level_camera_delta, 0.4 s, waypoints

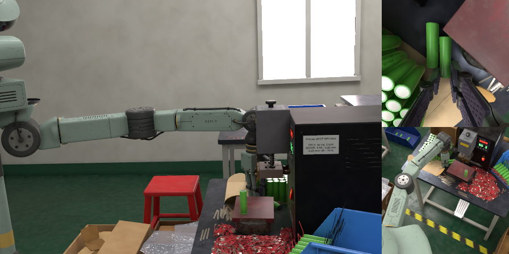R 179 505 1290, 1 100 0, -86 0 -51, 17. Camera 529, -1 21 98, 100 6 0

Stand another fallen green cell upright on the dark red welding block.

R475487537501500499483
